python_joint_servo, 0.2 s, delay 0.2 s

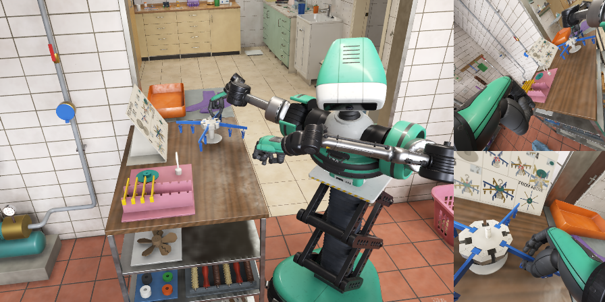R joints 142 75 65 66 -64 -88 -79, -37 -799 97, 24 10 -97, 47 -88 3, 14, tips 15 32 124, 24 61 126, 6 62 126, -10 40 66, -21 40 59. L joints -50 145 82 97 147 -46 -38, 453 -80 305, 0 -36 -93, -2 93 -36, 0, tips 21 -44 80, 17 -48 124, 6 -44 74, -10 -40 66, -22 -39 60. Torso joints 190. Base. Camera 1230 525 907, -62 -61 -49, -69 72 -4
right.servo_j([2.474, 1.314, 1.136, 1.151, -1.122, -1.544, -1.382])
right.gripper.move(0.014)
right.move_thumb(0.015, 0.032, 0.124)
right.move_index(0.024, 0.061, 0.126)
right.move_middle(0.006, 0.062, 0.126)
right.move_ring(-0.010, 0.040, 0.066)
right.move_little(-0.021, 0.040, 0.059)
left.servo_j([-0.874, 2.535, 1.438, 1.701, 2.567, -0.800, -0.671])
left.gripper.move(0.000)
left.move_thumb(0.021, -0.044, 0.080)
left.move_index(0.017, -0.048, 0.124)
left.move_middle(0.006, -0.044, 0.074)
left.move_ring(-0.010, -0.040, 0.066)
left.move_little(-0.022, -0.039, 0.060)
torso.move(0.190)
base.move(0.000, 0.000, 0.000)

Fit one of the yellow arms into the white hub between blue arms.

right.servo_j([2.520, 1.265, 1.014, 1.164, -1.131, -1.617, -1.327])
right.move_index(0.024, 0.062, 0.126)
right.move_little(-0.021, 0.039, 0.059)
left.move_middle(0.006, -0.043, 0.074)
